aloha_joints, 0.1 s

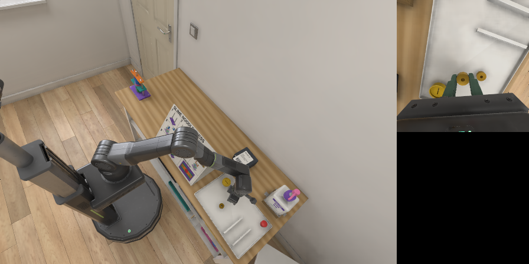R joints 44 65 52 0 63 -154, 501 -512 840, 0 0 -100, -94 -35 0, 27. Torso joints 462. Base. Camera 73 -548 1928, 42 38 -83, 78 -61 11
[0.762, 1.131, 0.900, -0.001, 1.101, -2.691, 0.25, 0.462, 0.000, 0.000, 0.000]

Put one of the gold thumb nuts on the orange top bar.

[0.756, 1.055, 0.942, -0.001, 1.137, -2.719, 0.17, 0.462, 0.000, 0.000, 0.000]
